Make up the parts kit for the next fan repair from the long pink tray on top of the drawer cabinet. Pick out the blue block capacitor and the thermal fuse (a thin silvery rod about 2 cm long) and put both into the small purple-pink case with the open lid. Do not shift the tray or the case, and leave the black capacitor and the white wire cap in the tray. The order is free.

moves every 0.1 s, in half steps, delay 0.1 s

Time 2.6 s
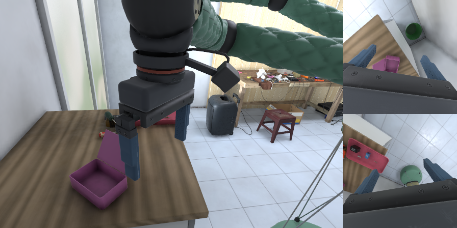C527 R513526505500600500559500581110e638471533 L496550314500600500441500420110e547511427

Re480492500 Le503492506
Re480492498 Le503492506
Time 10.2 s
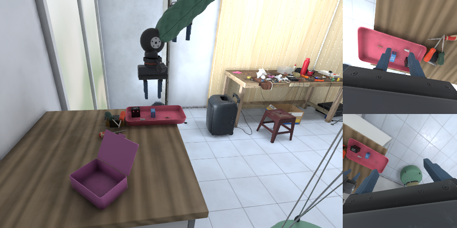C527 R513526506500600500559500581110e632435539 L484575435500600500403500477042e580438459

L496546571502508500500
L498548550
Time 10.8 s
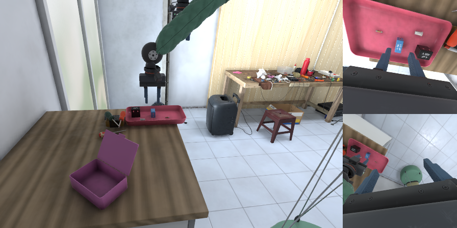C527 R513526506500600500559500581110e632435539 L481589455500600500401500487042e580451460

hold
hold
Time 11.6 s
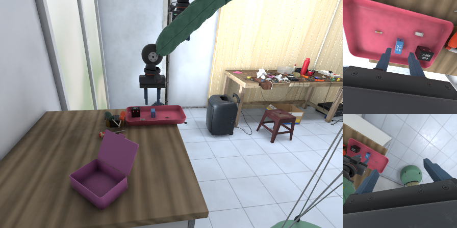C527 R513526506500600500559500581110e632435539 L481590455500600500401500487042e580451460

hold
hold
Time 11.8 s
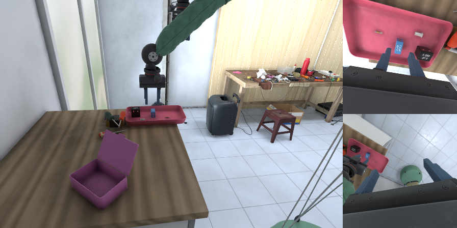C527 R513526505500600500559500581110e632435539 L481590455500600500401500487042e580451460

L504510500500498500500
L506526499
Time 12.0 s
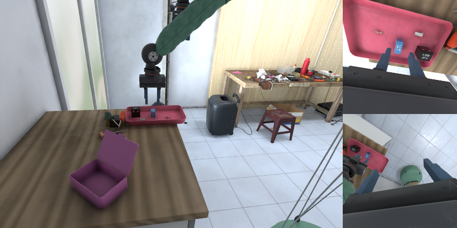C527 R513526506500600500559500581110e632435539 L481590455500600500401500487042e580451460

L506540499500498500500
L502542500
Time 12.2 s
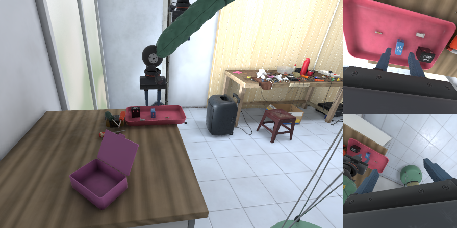C527 R513526506500600500559500581110e632435539 L482593455500600499401500486042e580454460

L504538498e477556484
L502530498e480548484
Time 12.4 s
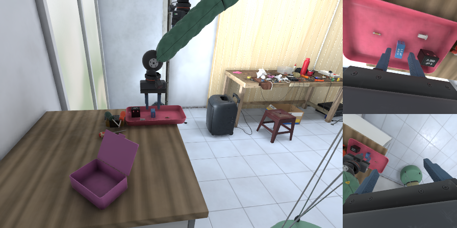C527 R513526506500600500559500581110e632435539 L482598455500600499401500485042e579457459

L502520498e481546486
L504514498e485540487
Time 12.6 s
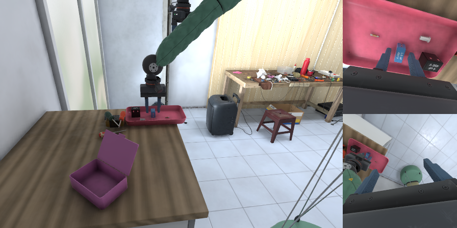C527 R513526506500600500559500581110e632435539 L482601455500600499401500485042e578460458

L504506498
hold
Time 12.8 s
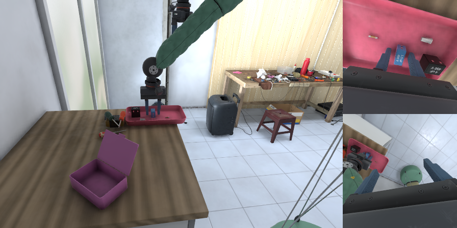C527 R513526505500600500559500581110e632435539 L482604455500600499401500485042e577461458

hold
hold
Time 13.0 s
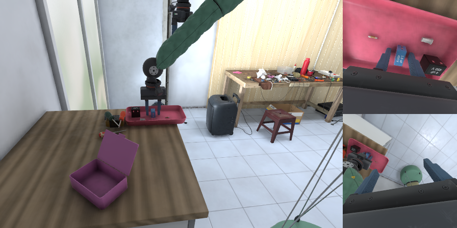C527 R513526505500600500559500581110e632435539 L482604455500600499401500485042e577461458

L502498498500500500460
L500498498500500500460
L502496498500500500462
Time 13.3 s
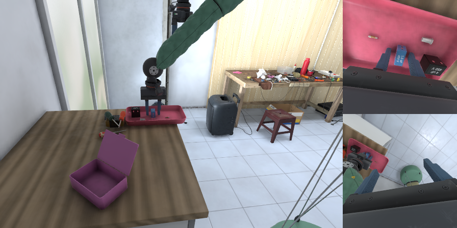C527 R513526506500600500559500581110e632435539 L482604455500600499401500485038e577461458

hold
L502492500
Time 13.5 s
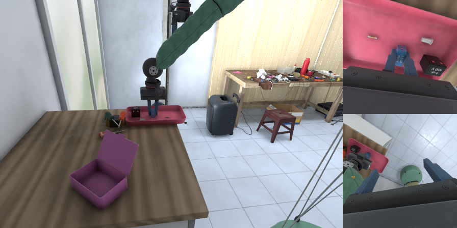C527 R513526506500600500559500581110e632435539 L482604455500600499401500485019e577461458

L502478500
L500460498
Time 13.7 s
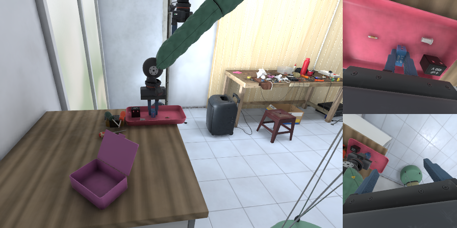C527 R513526505500600500559500581110e632435539 L482604455500600499401500485019e577461458

L497436492
L492422481
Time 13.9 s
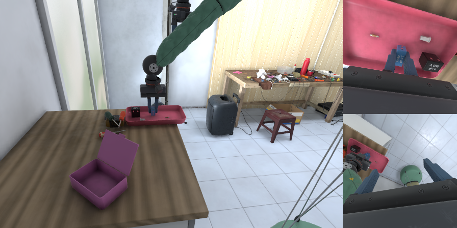C527 R513526506500600500559500581110e632435539 L482600455500600499401500485019e578458459

L476426456500504500500e470474479
L460444429500510500500e451488464
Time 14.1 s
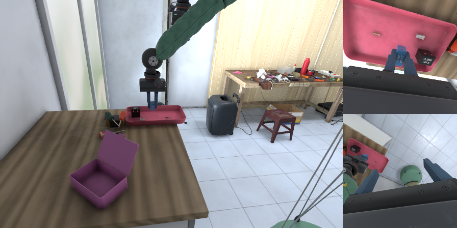C527 R513526506500600500559500581110e632435539 L481592454500600499401500485019e579453459

L448470412502516498500e436510451
L444488409502520500500e429524446
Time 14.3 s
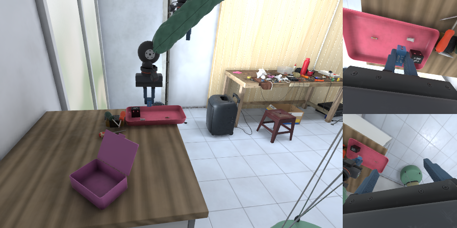C527 R514526506500600500559500581110e632435539 L477586447500600499401499489019e575448456

L442494407500520500500e427526440
L444494409500520500500
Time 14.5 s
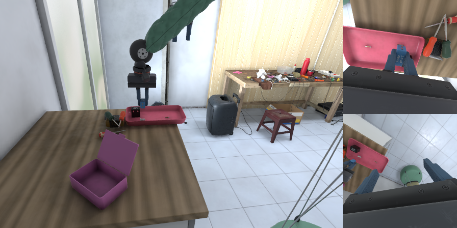C527 R514526506500600500559500581110e632435539 L471585437500600500400500496019e569448451

L448496408500522500500e441546447
L450494410500522502500e450558454
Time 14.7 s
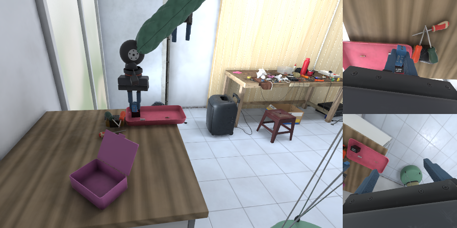C527 R513526505500600500559500581110e632435539 L464585427501600500400501504019e562447445

L450494410500520502500e454568456
R506496501e481524488 L448496410500520502500e454572452
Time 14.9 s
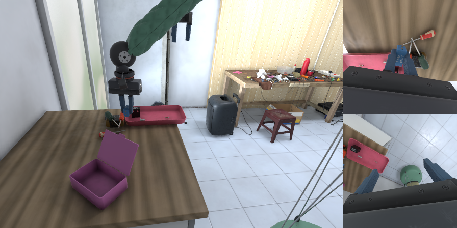C527 R513526505500600500559500581110e632435539 L458585418500600500401500512019e558450441

L446496412500522502500
L448496412500522500500
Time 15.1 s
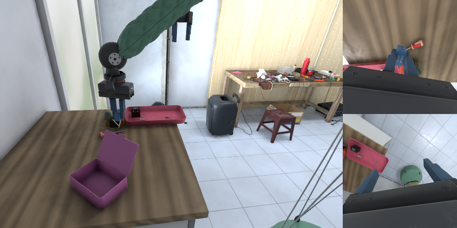C527 R513526505500600500559500581110e632435539 L452584408500600500402500520019e554455437

L446494408500520500500
L450494410500520502500
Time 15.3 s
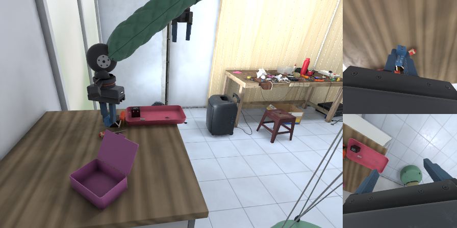C527 R513526505500600500559500581110e632435539 L446585398500600500404500528019e548457430

L460494405500522502500
L471494402500522502500
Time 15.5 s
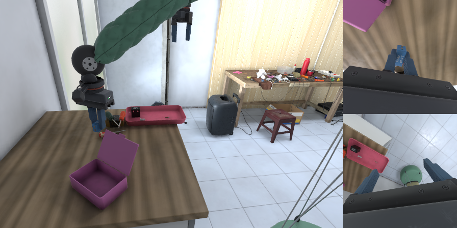C527 R513526505500600500559500581110e632435539 L441585388500600500406500535019e543459423

L495494400500520500500
L520492404500520500500
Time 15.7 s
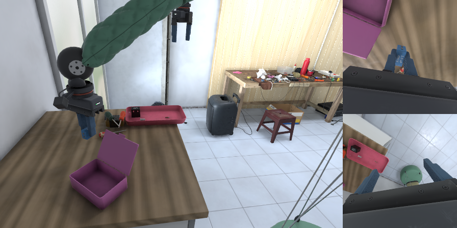C527 R513526505500600500559500581110e632435539 L437585377500600500410500543019e539460416

L542494408498518502500e486522477
L555498419498514502500e493524491
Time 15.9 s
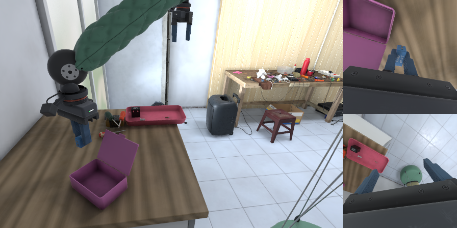C527 R513526505500600500559500581110e633435540 L438584367500600500413500550019e536458411

L553504439500510500500e497522492
L544508452e490522483
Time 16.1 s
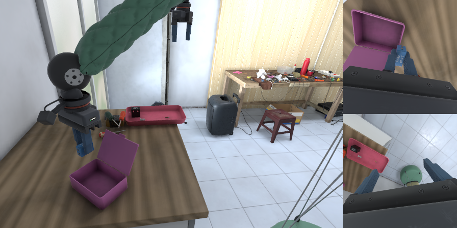C527 R513526505500600500559500581110e633435540 L444585358499600500416500554019e536457412

L529512467
L517516482
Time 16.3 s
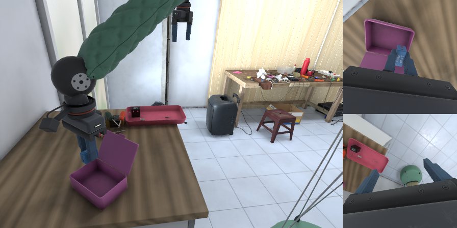C527 R513526505500600500559500581110e632435539 L448586353500600500417500556019e536456411

L506506495
hold
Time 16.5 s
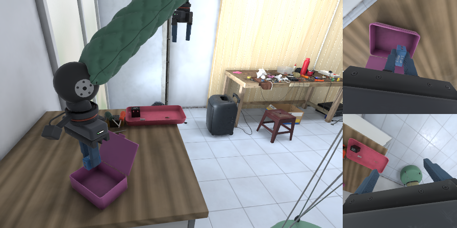C527 R513526505500600500559500581110e632435539 L450588350500600500417500556019e535457410

hold
hold
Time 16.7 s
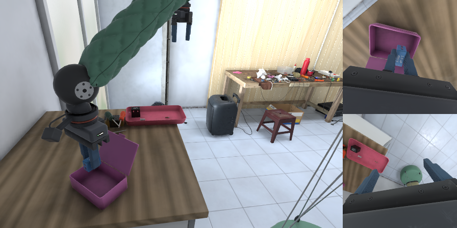C527 R513526505500600500559500581110e632435539 L450589350500600500417500556019e535458410

L504494500
L504496500500502500500
